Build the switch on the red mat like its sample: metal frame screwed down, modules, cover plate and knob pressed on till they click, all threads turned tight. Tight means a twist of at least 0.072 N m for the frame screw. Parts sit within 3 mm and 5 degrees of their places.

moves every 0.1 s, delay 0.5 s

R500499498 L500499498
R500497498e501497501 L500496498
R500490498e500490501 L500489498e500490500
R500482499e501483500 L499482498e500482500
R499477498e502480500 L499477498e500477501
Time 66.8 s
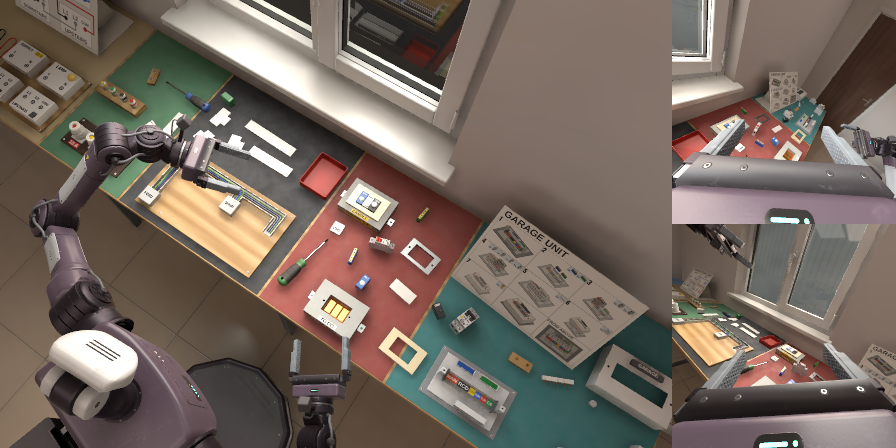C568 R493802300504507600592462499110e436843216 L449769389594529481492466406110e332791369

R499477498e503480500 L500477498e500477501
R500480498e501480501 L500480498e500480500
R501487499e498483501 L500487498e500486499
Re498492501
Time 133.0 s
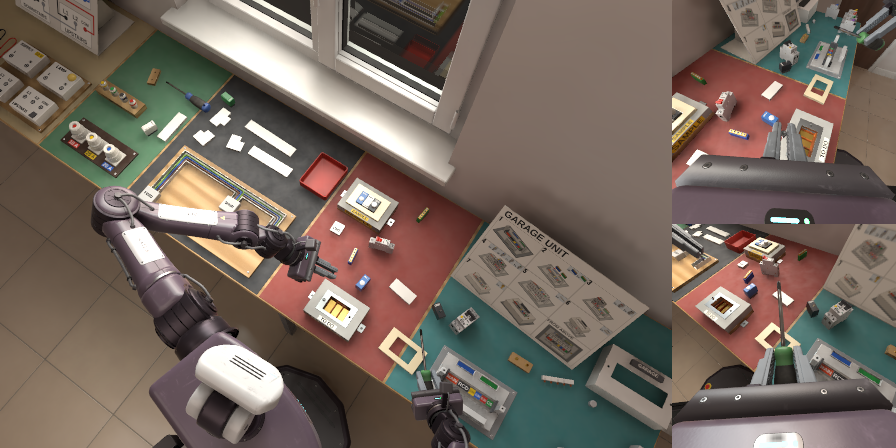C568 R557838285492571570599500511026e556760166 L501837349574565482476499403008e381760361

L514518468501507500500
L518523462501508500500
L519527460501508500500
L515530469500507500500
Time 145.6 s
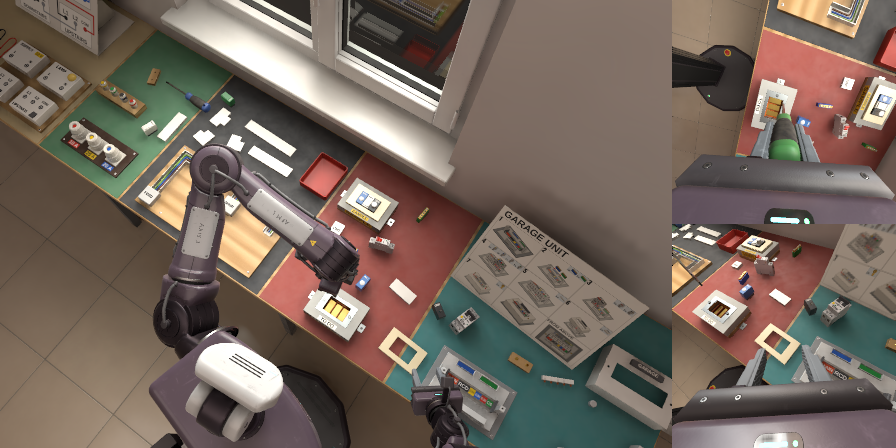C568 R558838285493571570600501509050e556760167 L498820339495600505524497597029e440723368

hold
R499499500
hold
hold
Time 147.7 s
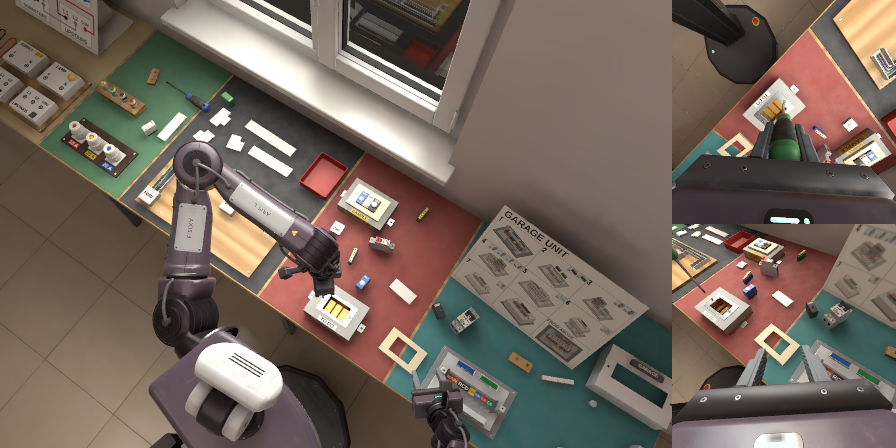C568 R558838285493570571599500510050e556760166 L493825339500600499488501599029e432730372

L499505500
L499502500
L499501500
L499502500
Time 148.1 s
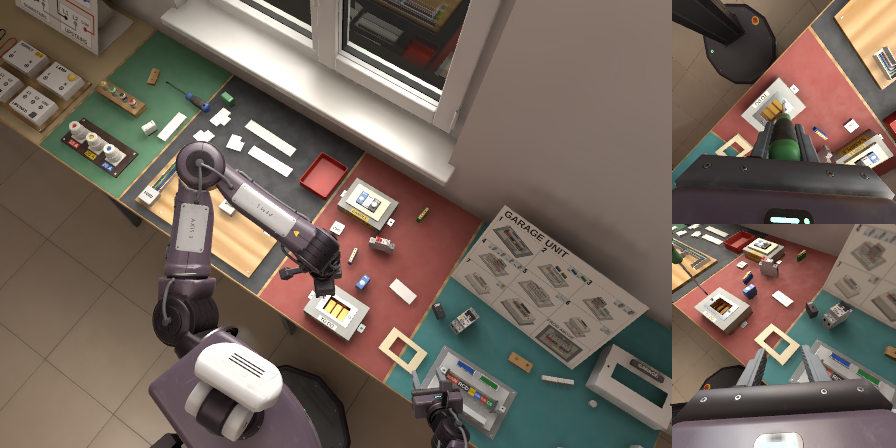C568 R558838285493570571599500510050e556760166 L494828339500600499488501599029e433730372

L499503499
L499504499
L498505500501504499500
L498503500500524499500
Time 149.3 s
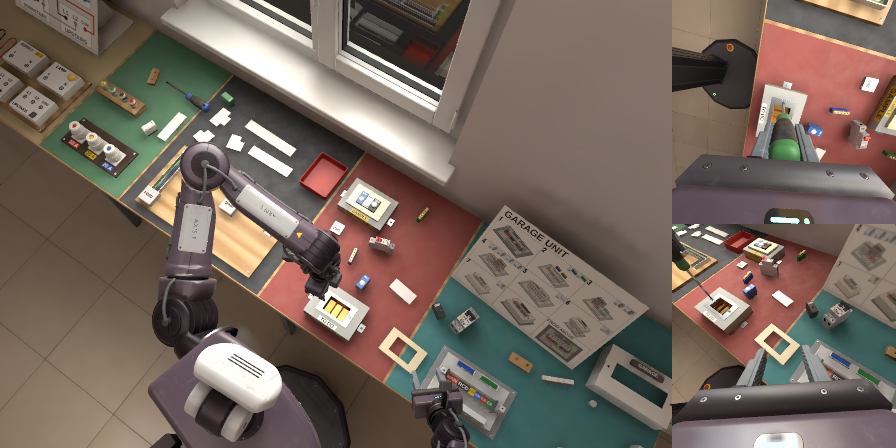C568 R558838285493570571599500510050e556760166 L494832339500600499561501579029e436729371

R499499500 L498502500499557499500e501502501
L498502500499557499500
L498502500499557499500
L498502500499557499500
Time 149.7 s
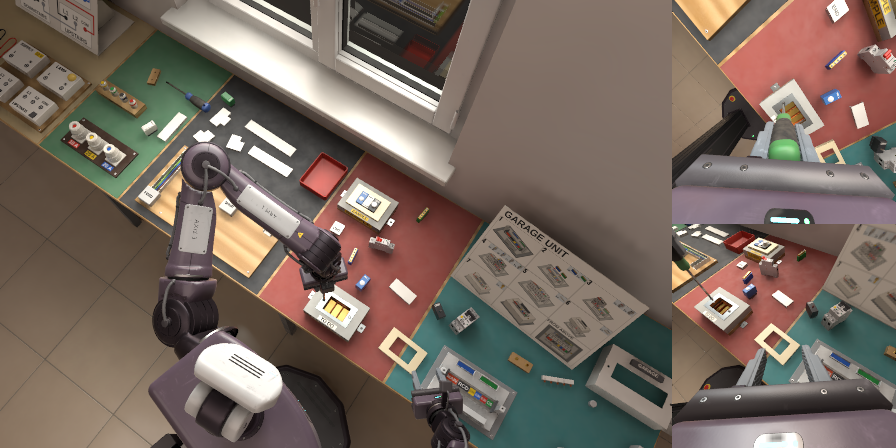C568 R558838285493570571599500510050e556760166 L494832339499600498599501516029e436729371

L498502500500557499500e503504501
L498501500500557499500
L498501500499557499500
L498501500499556499500e502502500
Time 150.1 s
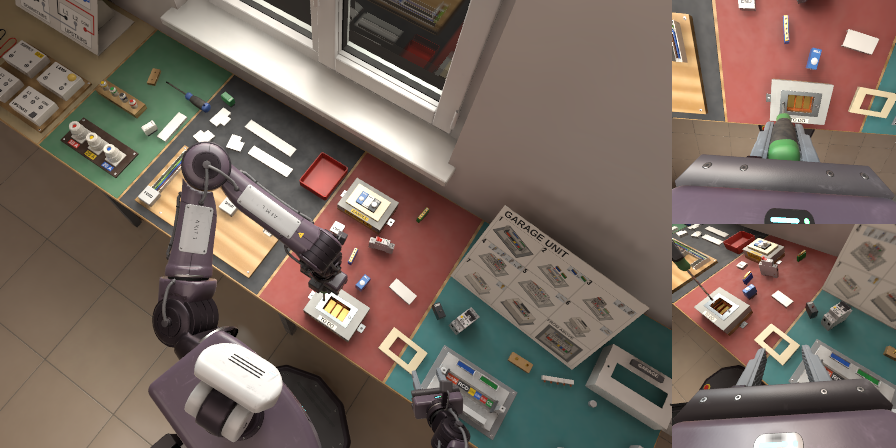C568 R558838285493570571599500510050e556760166 L494832339499600498576500435029e436728371

L498501500500554499500
L498501500500541499500
L499501501500527500500
L499501501500520500500
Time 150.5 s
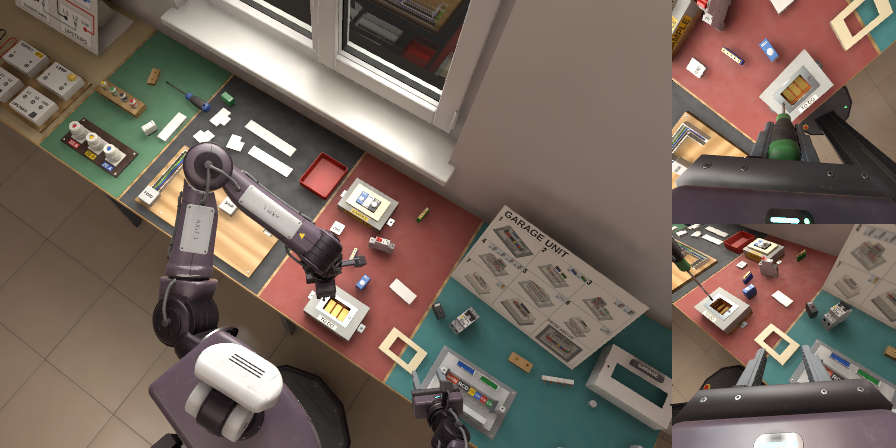C568 R558838285493570571599500510050e556760166 L494832339498600498500498400029e437728371

L498501501500519500500
L498501500500519499500
L498501500500521499500e501504501
L498501500500535499500e501506502
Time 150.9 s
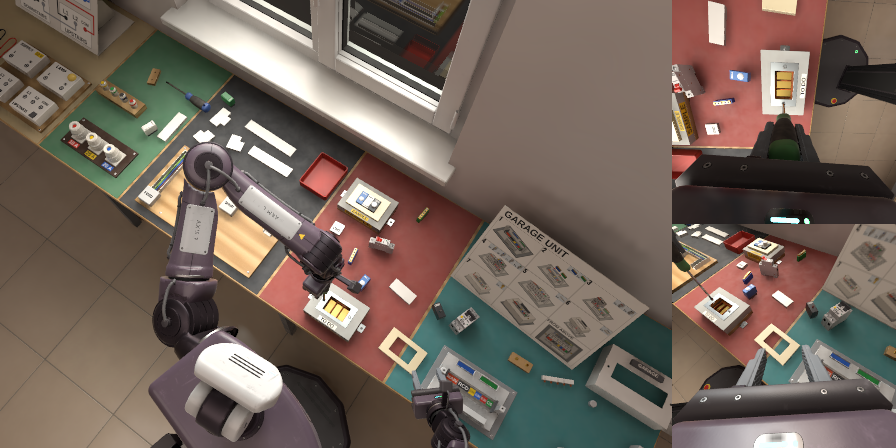C568 R558838285493570571599500510050e556760166 L494832339498600499436498423029e437728371

L499500501500545499500
L499497501500531500500
L499493500501507500500
L498493500501478500500
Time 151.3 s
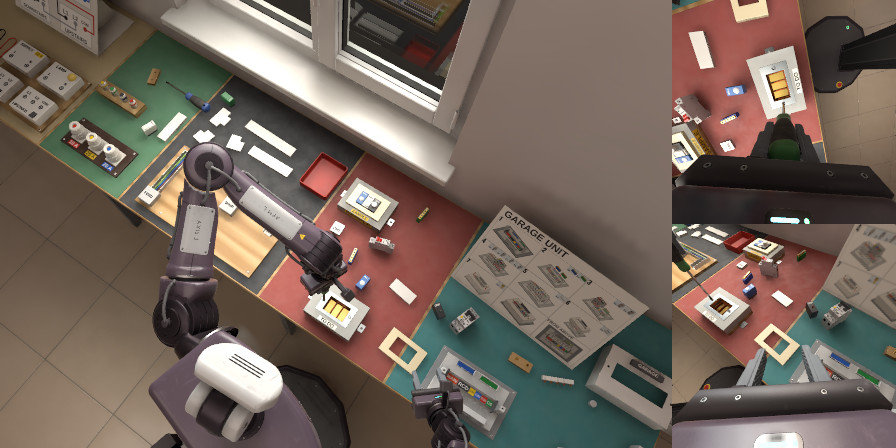C568 R558838285493570571599500510050e556760166 L494832339498600499416498446029e437727370

L498497499501455500500
L499499500500445500500
L499499500500444500500e498507503
L498500500501444501500
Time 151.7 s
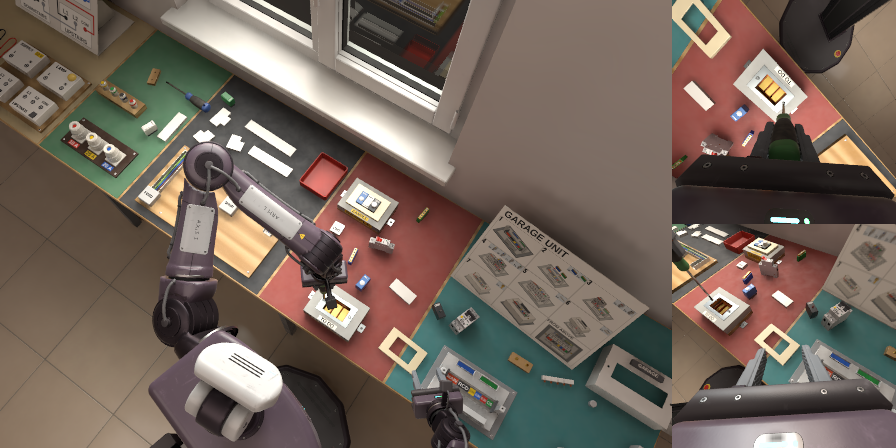C568 R558838285493571571599500510050e556760166 L494832340498600499401498490029e437727370

L499499499501444501500
L499499499501444500500e499504501
L499499500501444500500e498500500
L498499500500444500500
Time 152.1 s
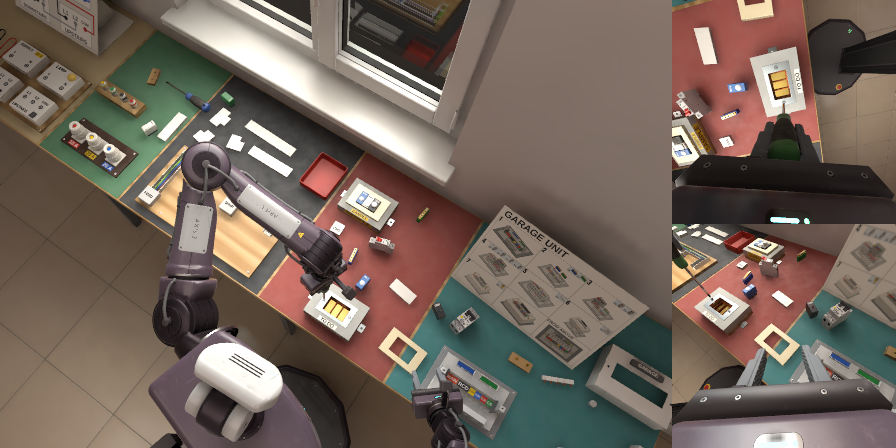C568 R558838285493570571599500510050e556760166 L494831339498600499436498423029e436730372

L499499500500443500500
L499500500501444501500e501506502
L499500499501444501500
L499499499501443501500e500505502
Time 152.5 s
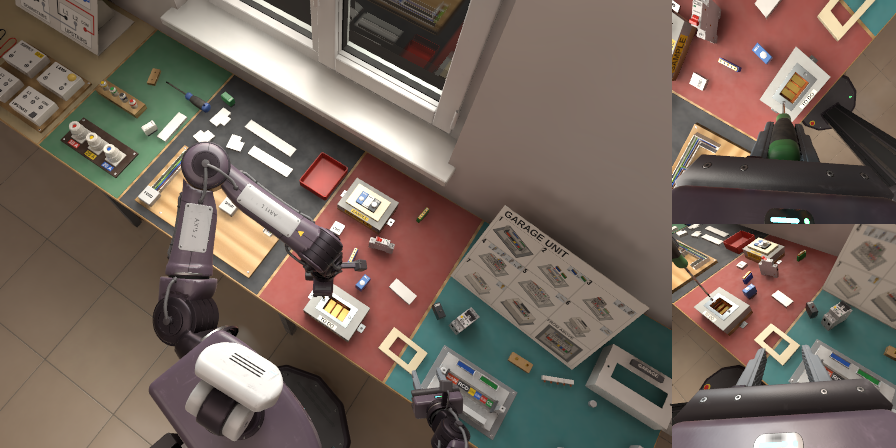C568 R558838285493570571599500510050e556760166 L494831339498600499506499400029e435732372

L499499500500443500500
L499500500500444500500
L498500500501444501500e502499500
L498499500501444501500e503492498
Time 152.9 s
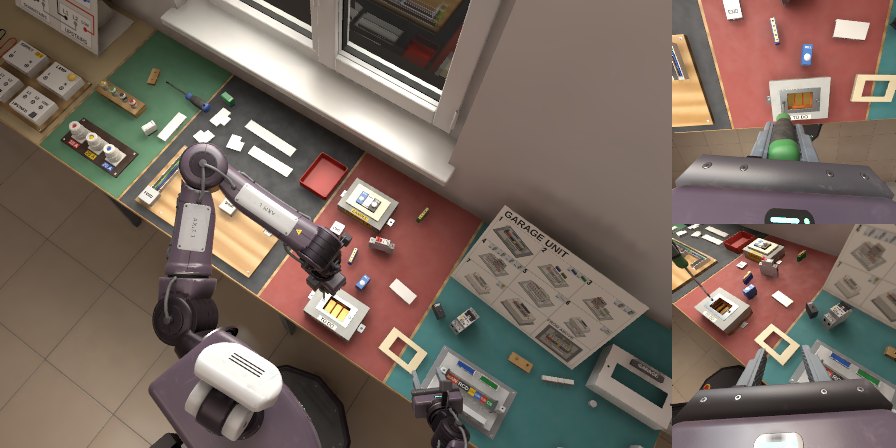C568 R558838285493570571599500510050e556760166 L494830339499600498579500439029e434734373

L499499499501444501500
L500499499500443500500e502503500
L499499500500443500500e501497499
L498500500500444501500e503494498
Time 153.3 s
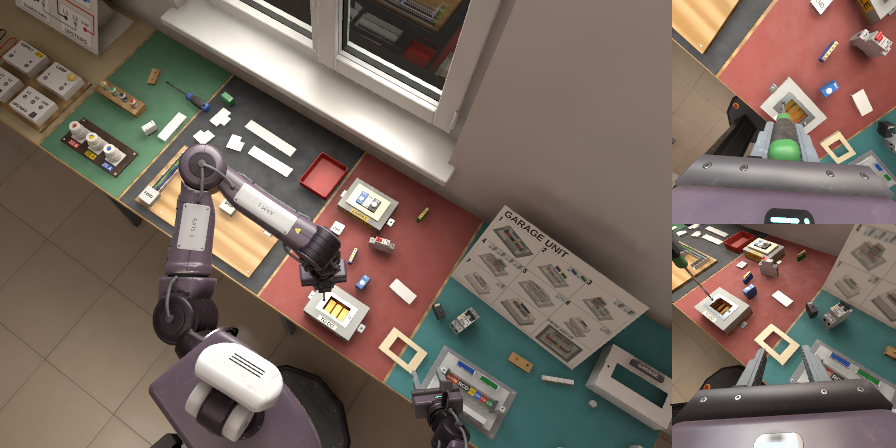C568 R558838285493571571599500510050e556760166 L494831339500600498595501532029e433737374

L499500500501448501500
L499504500501467500500
L499507500
L498505500
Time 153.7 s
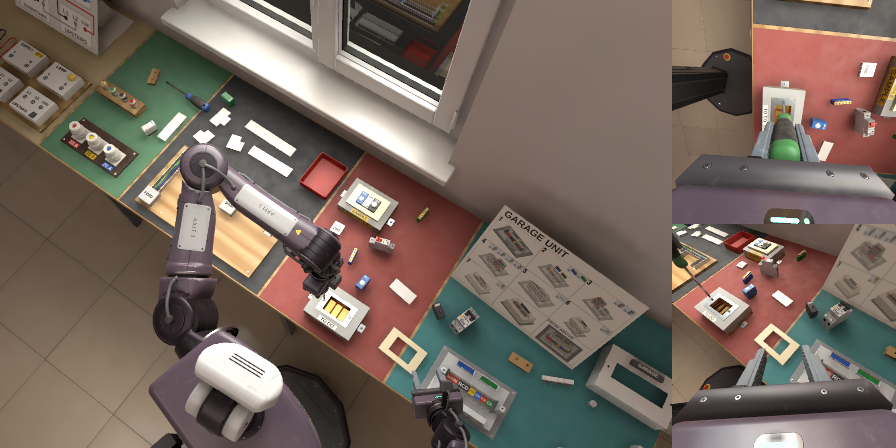C568 R558838285493570571599500510050e556760166 L494830339500600499547501588029e433737374

hold
L499501500
L499501500500500500500
hold
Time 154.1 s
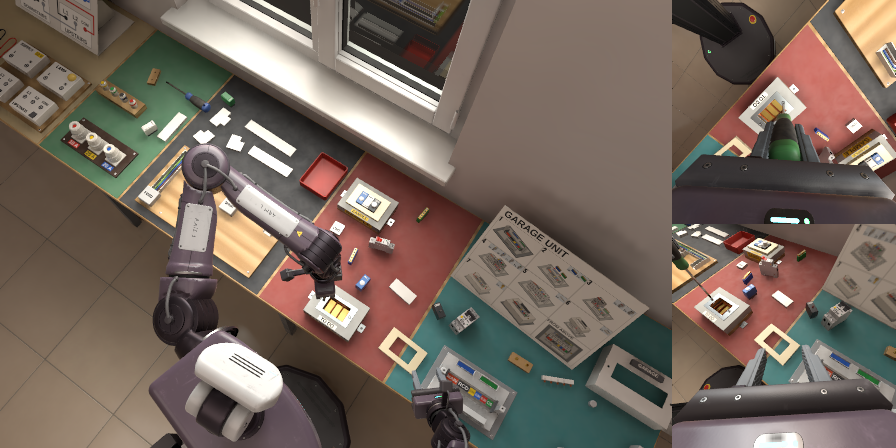C568 R558838285493570571599500510050e556760166 L494832339499600500488500599029e434737374

L499501500500504499500
L499501500500524499500e501496499
L499501500500546499500
L499501500500555499500e500494499
L499501500499557499500
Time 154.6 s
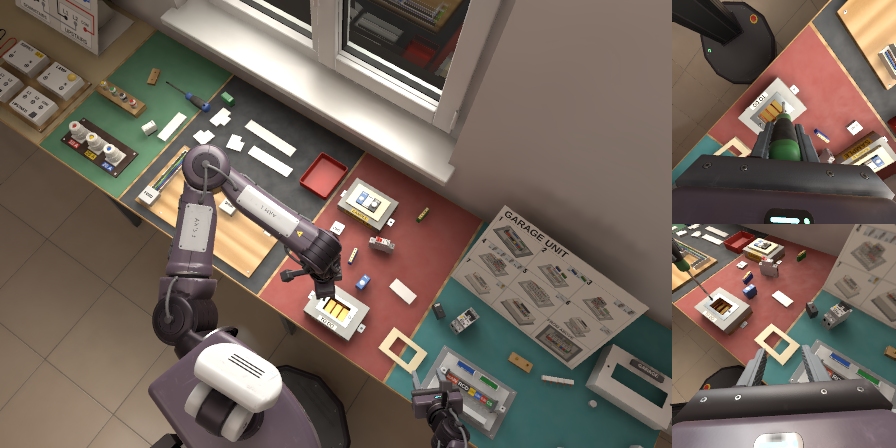C568 R558838285493570571599500510050e556760166 L494832339500600500488500599029e434737374

L499501500500557499500e502493498
L499501499500558499500
L498501500500558499500e503493497
L498501500499557499500
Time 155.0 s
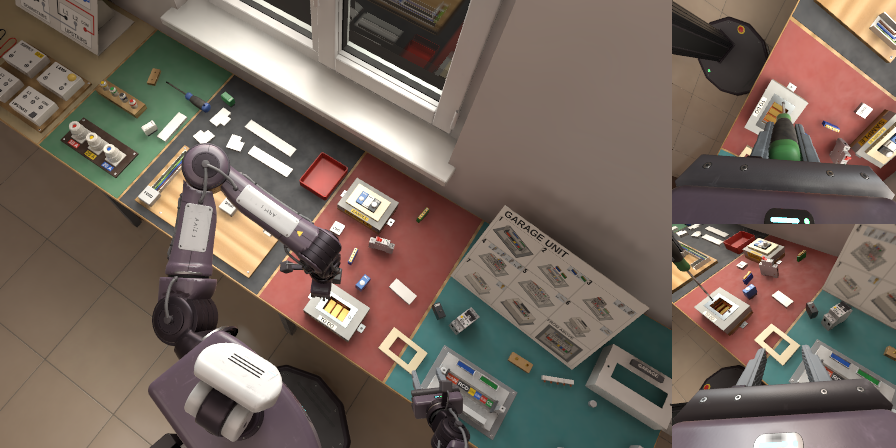C568 R558838285493570571599500510050e556760166 L494832339500600499533501594029e434735373

L498501500499557499500e503493497
L498501499500558499500
L498501500500558499500e505492496
L498501500499557499500e504498498
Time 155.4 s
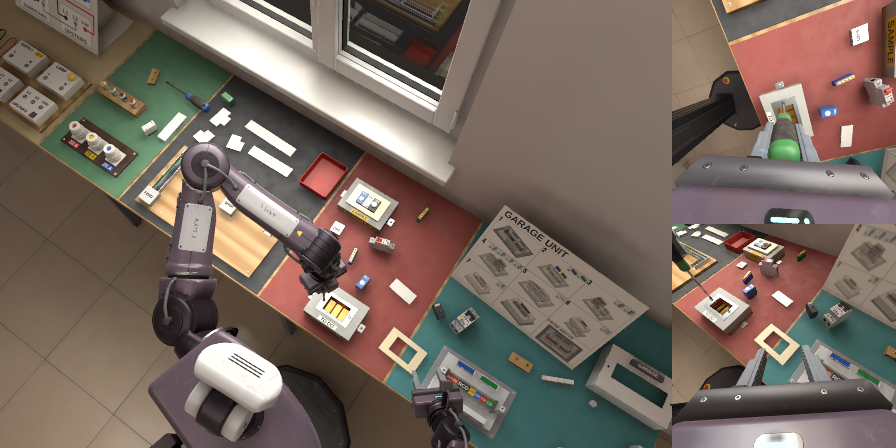C568 R558838285493570571599500510050e556760166 L494832339500600498593501536029e435732372

L498501500499557499500
L498501500500558499500
L498501500500558499500
L498501500500555499500e502506502
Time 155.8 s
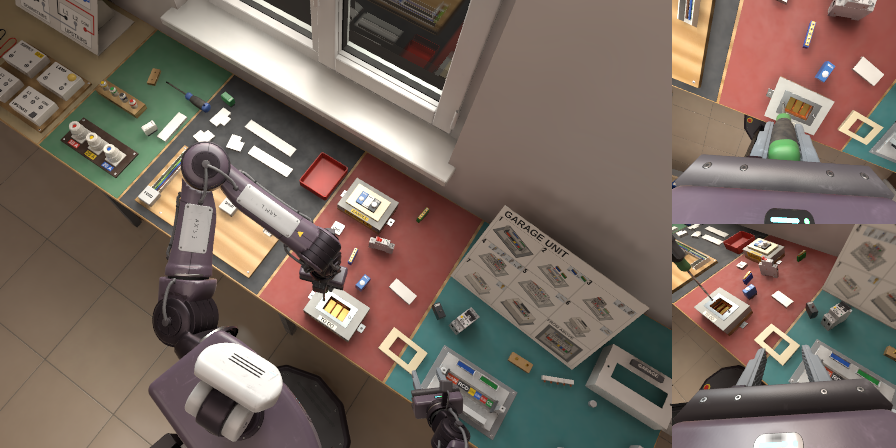C568 R558838285493570571599500510050e556760166 L494833339499600498593500463029e436729372

L498501500500541499500
L499501501499527500500
L499501501500521500500
L498501500500520499500
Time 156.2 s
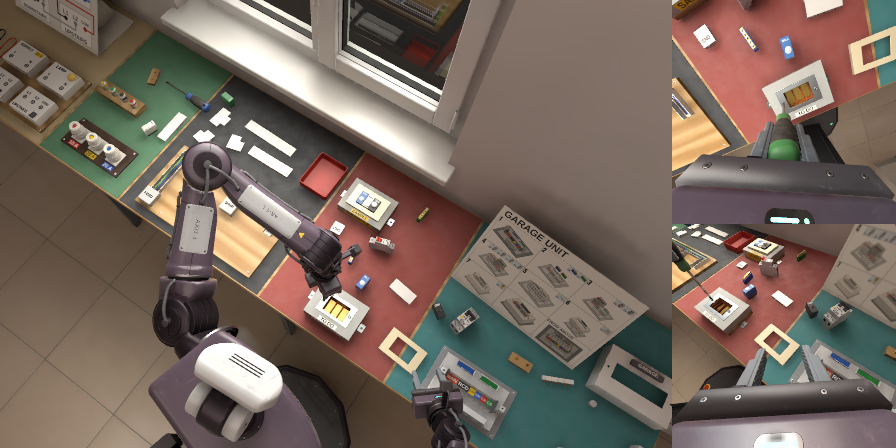C568 R558838285493570571599500510050e556760166 L494833339498600498532498405029e437728371

L498501500500520499500
L499501500500522500500
L499501500500535500500e504502500
L498501500500549499500
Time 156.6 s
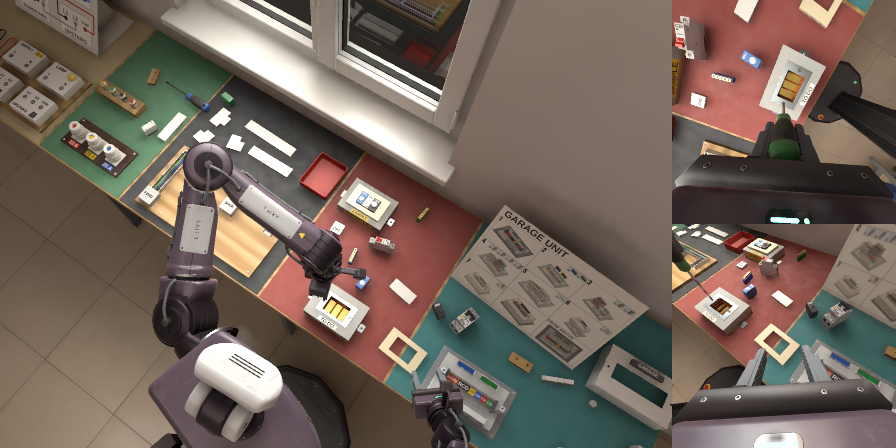C568 R558838285493570571599500510050e556760166 L494833339498600498471497404029e437728371

L498501500500556499500
L498500501500553499500
L499497501500534499500
L499493501500508500500
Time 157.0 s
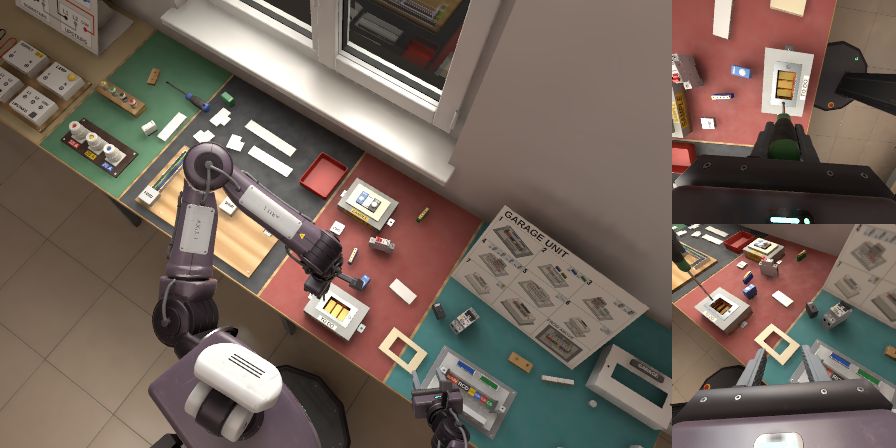C568 R558838285493570571599500510050e556760166 L494833339497600498438497422029e438728371

L499493500501478500500
L499497499501455500500
L498499499500446501500
L499499500500444501500e499506503
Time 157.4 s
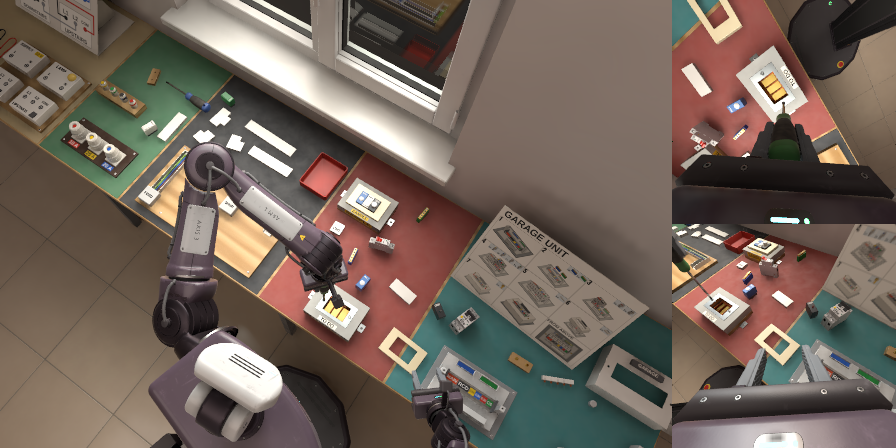C568 R558838285493570571599500510050e556760166 L494833339498600500402498481029e438727370

L499499500501443500500
L498500499501444500500
L498500499500444500500
L499499500500443501500e498504502
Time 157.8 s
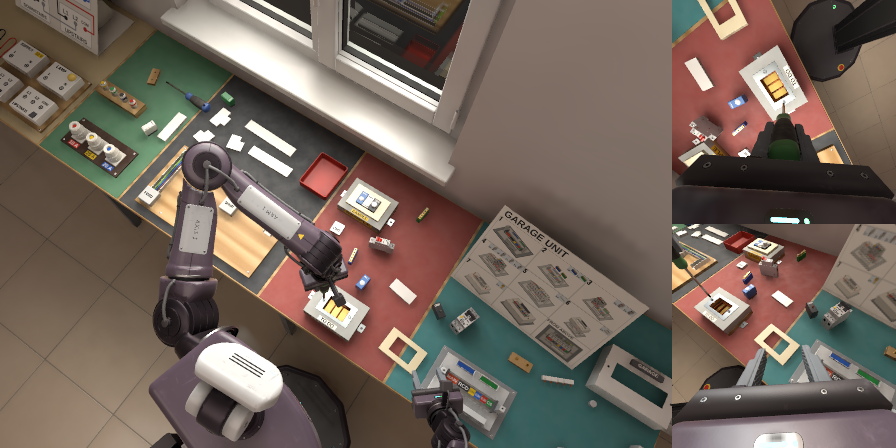C568 R558838285493570571599500510050e556760166 L494831339498600500410498457029e437727370

L499499500501444501500e501499500
L499499500501447501500
L499499499501460500500
L499500500500473500500
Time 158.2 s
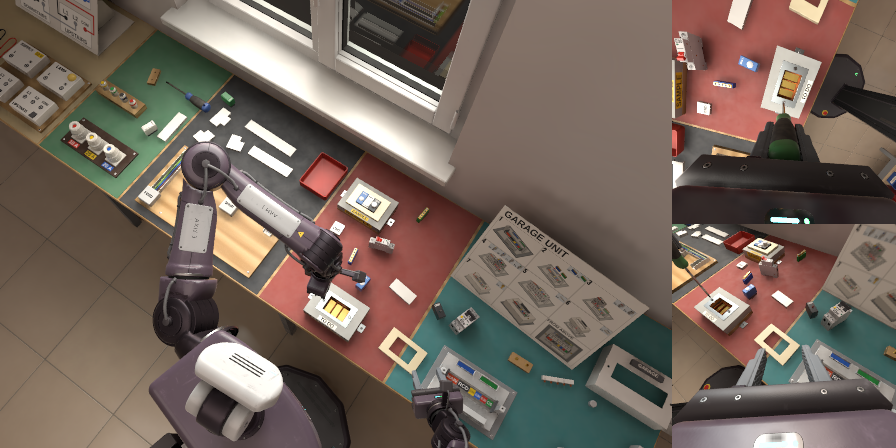C568 R558838285493570571599500510050e556760166 L494831339498600498474498404029e435731372

L499500500500480500500e501501500
L499499500500481500500
L499499499500482500500
L498499499500479500500
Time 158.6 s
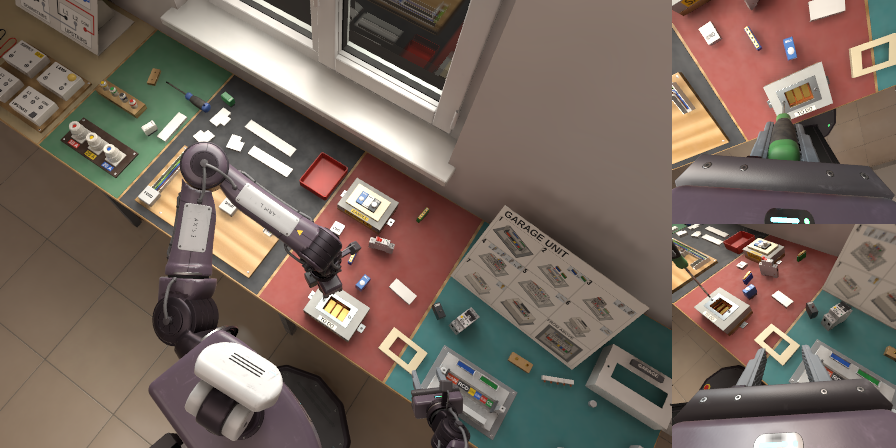C568 R558838285493570571599500510050e556760166 L494831339499600498555499416029e434733373

L498499500501466501500
L499500500501452501500e502504501
L499500500501445500500
L499499500500443500500
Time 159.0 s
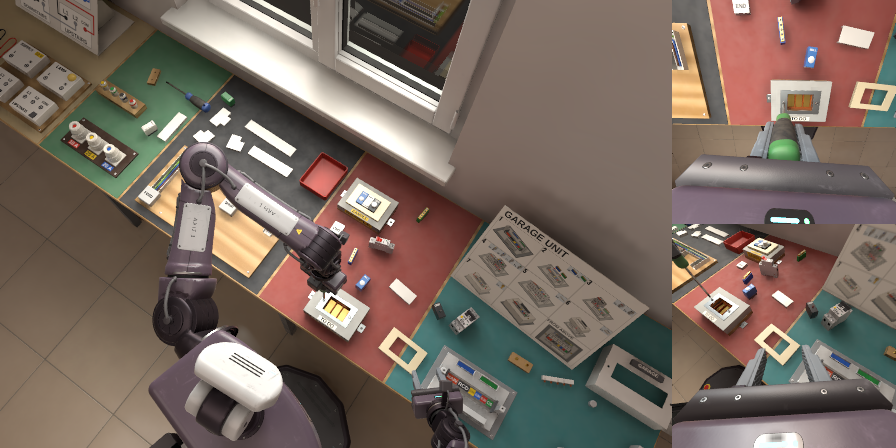C568 R558838285493571571599500510050e556760166 L494831339499600498581499441029e434734373

L499499499500444501500e502500500
L499500500501444501500e504491498
L499499500501443501500
L499499500500443500500e501503500
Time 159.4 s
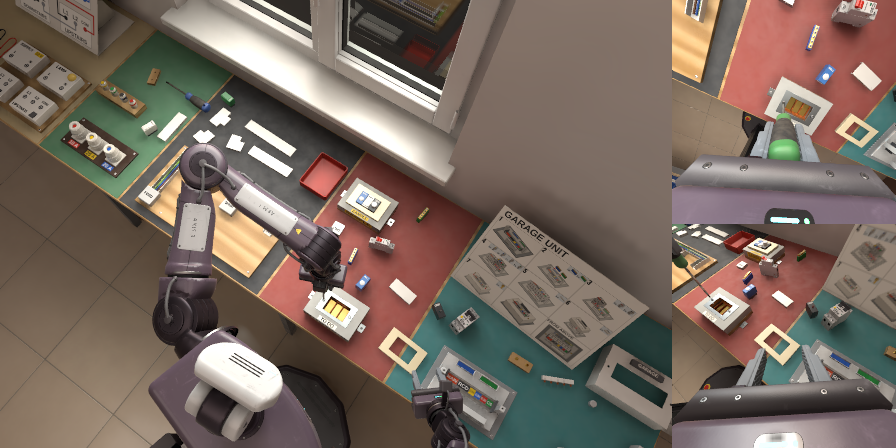C568 R558838285493570571599500510050e556760166 L494831339500600498599500489029e433736374

L499499500500444500500e502499499
L498500500500448501500e504495498
L498504500500468501500
L499507500500489500500
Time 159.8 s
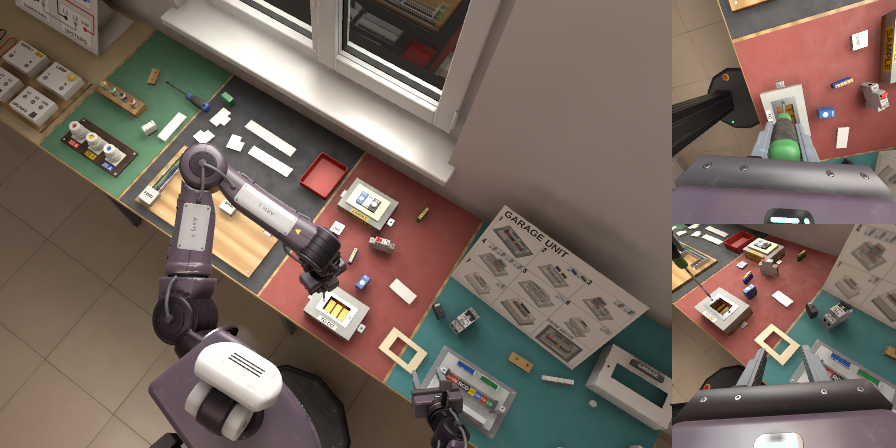C568 R558838285493571571599500510050e556760166 L494831340500600499573501568029e433736374

L499505499
hold
hold
L499501500500524499500
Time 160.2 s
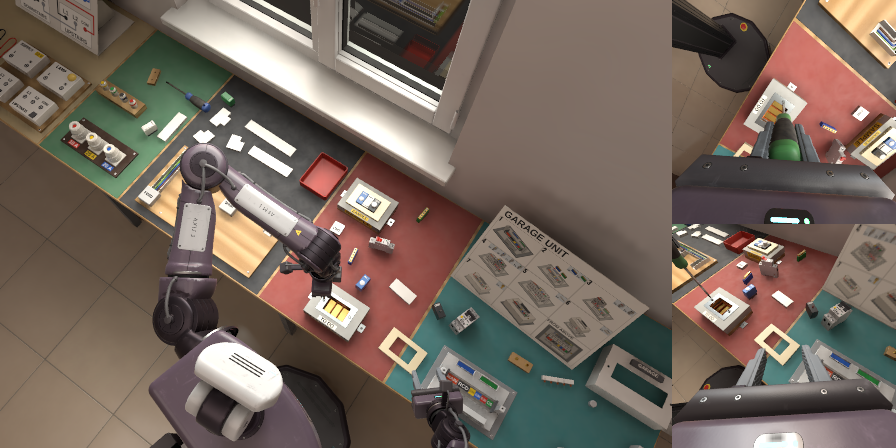C568 R558838285493570571599500510050e556760166 L494831340500600499492500600029e434735374

L499502500500548499500e502493498
L499502500500556499500
L499502500500557499500
L499502500499557499500e500495499
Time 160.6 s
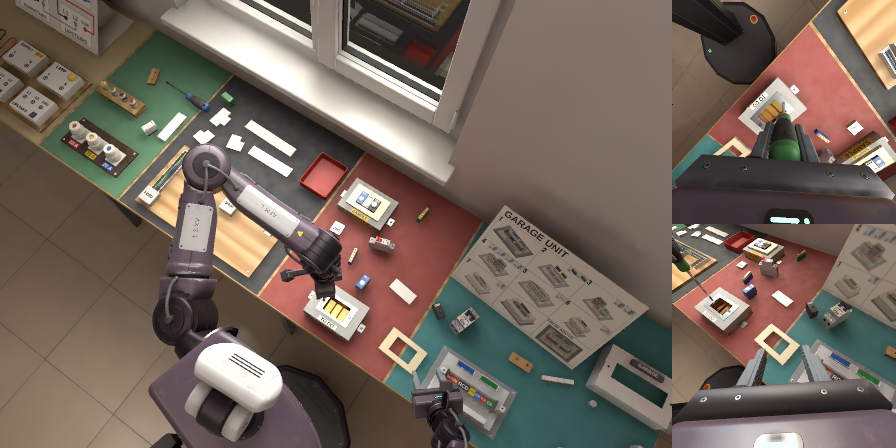C568 R558838285493570571599500510050e556760166 L494833339500600499488500599029e435736374

L498502500499557499500
L498502499500558498500e503493497
L498502499500557499500
L499502500499557499500
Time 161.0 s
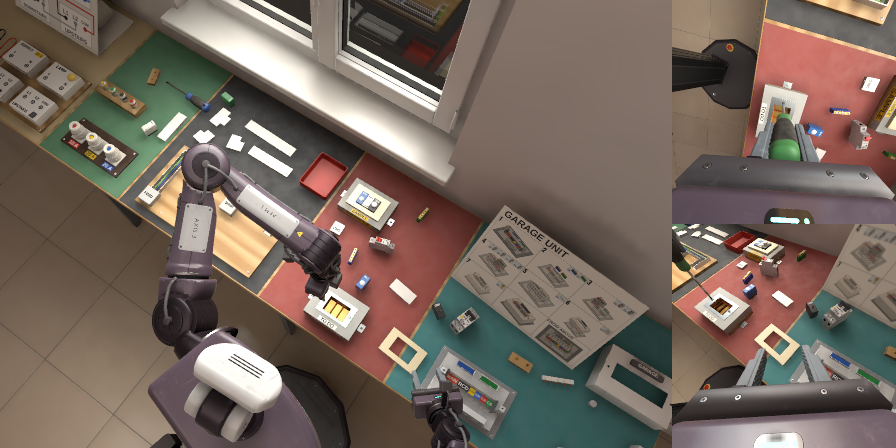C568 R558838285493570571599500510050e556760166 L494833339500600499552501585029e435734373

L498502500499558499500e503492496
L498502500499558499500e502498499
L498502500500555499500
L498502500500541499500
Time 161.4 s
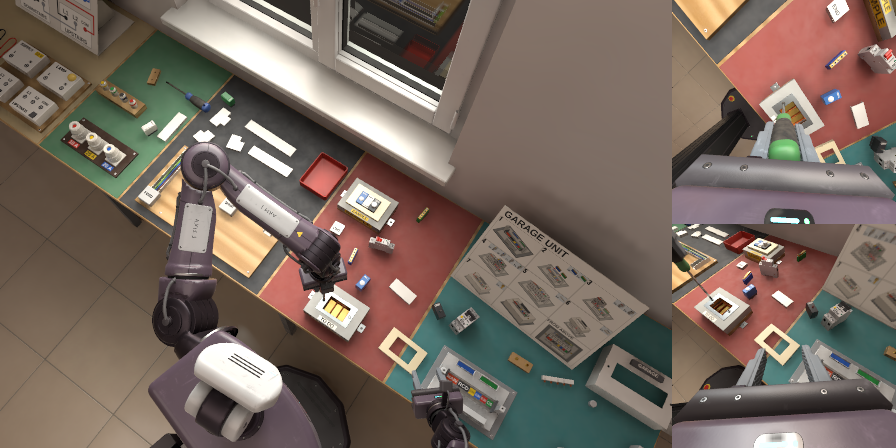C568 R558838285493570571599500510050e556760166 L494833339500600498600500505029e436730372

L498502500500527499500
L498502500500521499500
L499502500500520500500
L499502500500520500500
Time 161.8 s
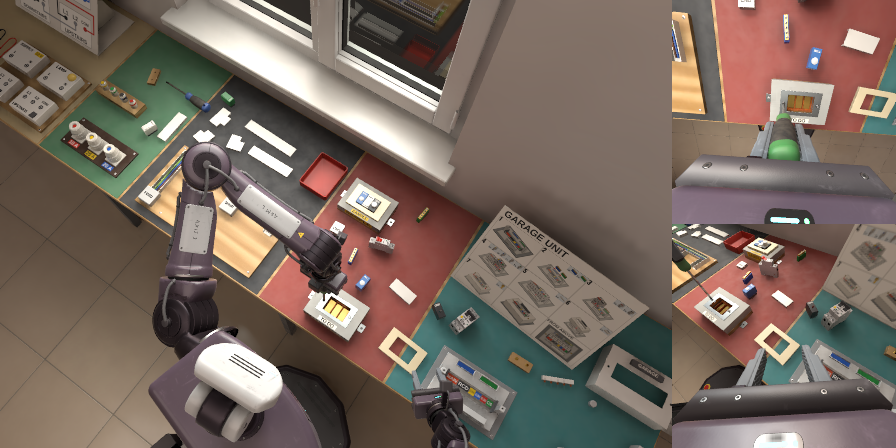C568 R558838285493570571599500510050e556760166 L494833339499600498576499436029e436729371

L498502500500522499500
L498502500499535499500e499507503
L498502500499549499500
L498502500499556499500
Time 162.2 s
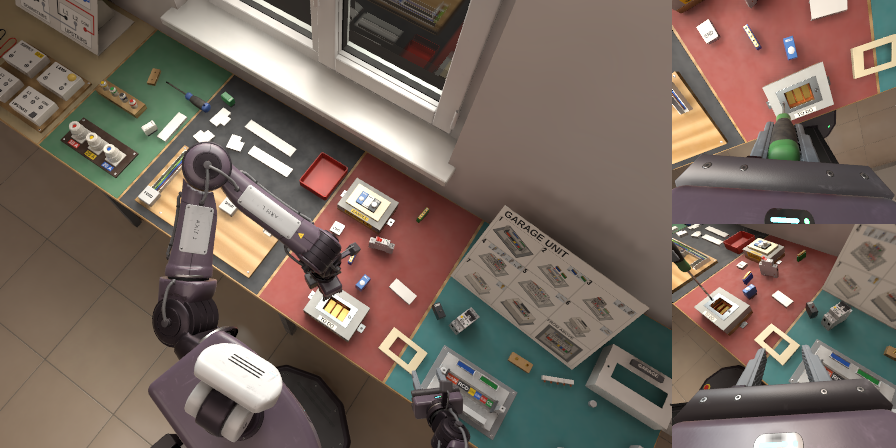C568 R558838285493570571599500510050e556760166 L494833339499600498544499410029e436728371

L498502500499558499500e503500499
L499502500500558499500e503503501
L499502500500557499500
L499502501499557499500
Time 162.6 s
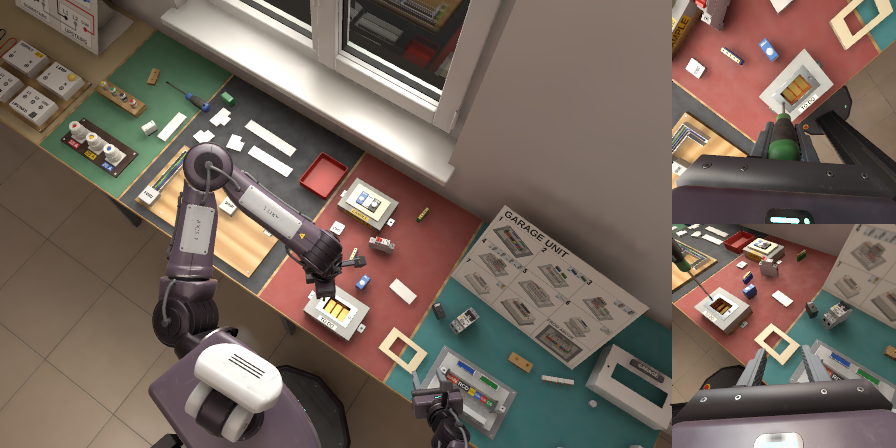C568 R558838285493570571599500510050e556760166 L494833339498600498500498400029e437728371

L498501501499554499500e499504501
L498497500500534499500
L498493500500508499500
L499493500500478500500
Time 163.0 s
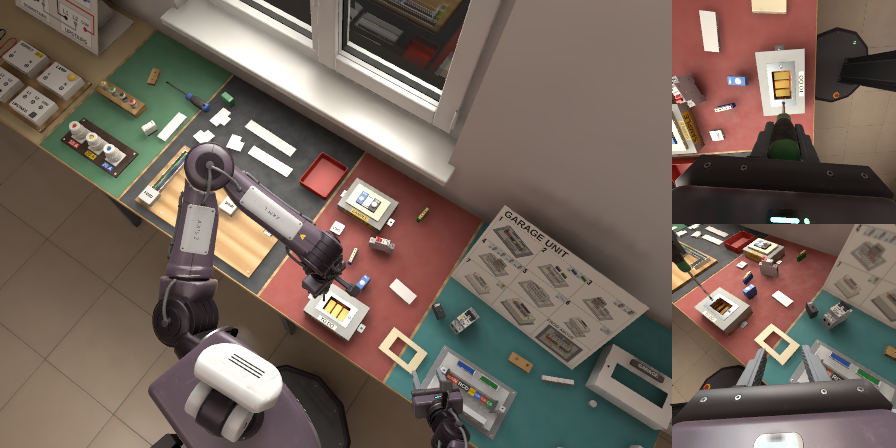C568 R558838285493570571599500510050e556760166 L494833339498600499424498435029e438728371

L499497499501455501500
L499500500501446501500
L499500500501444500500
L499499500501444500500e498507503
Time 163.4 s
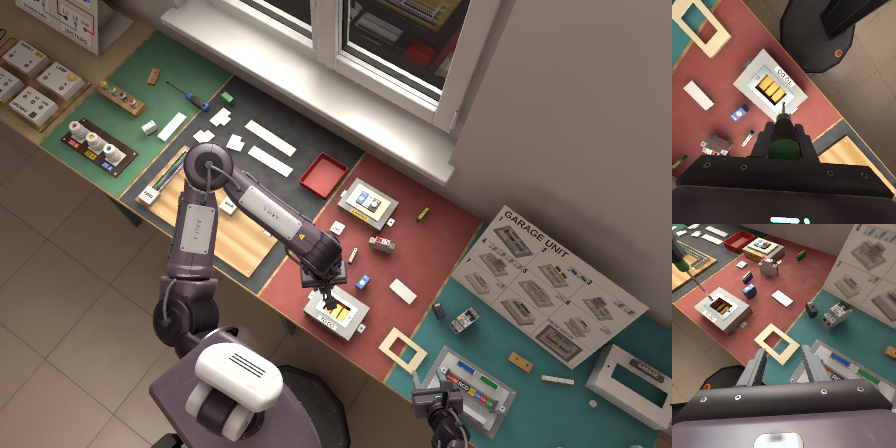C568 R558838285493570571599500510050e556760166 L494832339498600500401498490029e437728371

L498499499500444500500e500499499
L498499499500444500500
L499499499501444501500
L499500500501443501500
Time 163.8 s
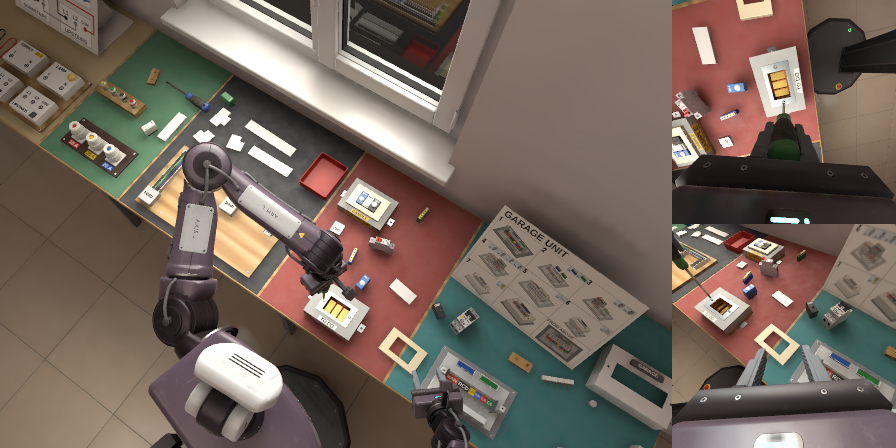C568 R558838285493570571599500510050e556760166 L494831339498600499428498430029e436730372

L499500500500443500500e497506502
L499500500500444500500
L498499500501444501500
L498499500501444501500e499506502
